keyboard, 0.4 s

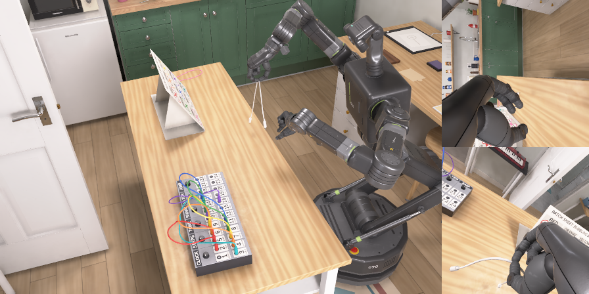R 92 884 1489, 1 100 0, -100 0 -9, 0, tips 17 39 108, 19 50 108, 6 45 62, -10 43 56, -22 42 51. L 165 1026 1324, -59 77 26, -40 0 -91, 24, tips 15 -27 124, 24 -66 125, 6 -66 125, -10 -40 66, -21 -39 60. Base. Camera 1213, -4 63 78, 100 6 0

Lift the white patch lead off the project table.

-
